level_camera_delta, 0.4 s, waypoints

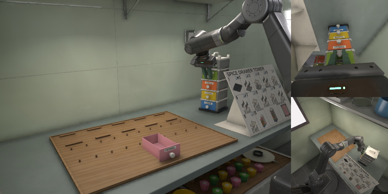R 339 202 1267, 32 89 34, -73 0 68, 17. Base. Camera 410, -1 24 97, 100 3 0

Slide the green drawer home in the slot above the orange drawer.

R500500501500500500524 B500500500
